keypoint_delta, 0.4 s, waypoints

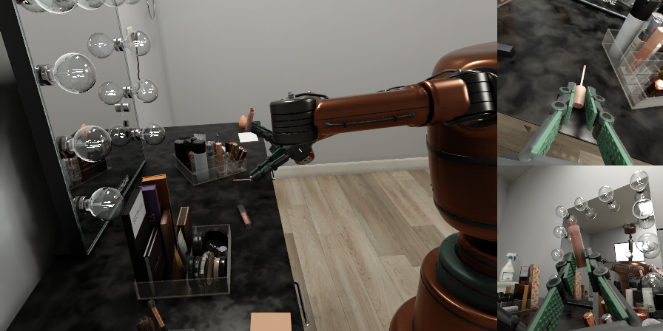R -6 408 1179, -67 -57 -48, -41 -25 88, 17. L 0 528 1076, -81 57 -12, -15 0 99, 18. Camera 564, -2 42 91, 100 5 0

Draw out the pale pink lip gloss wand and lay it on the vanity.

R500500500496498508503503492 L500511500499501514503501488
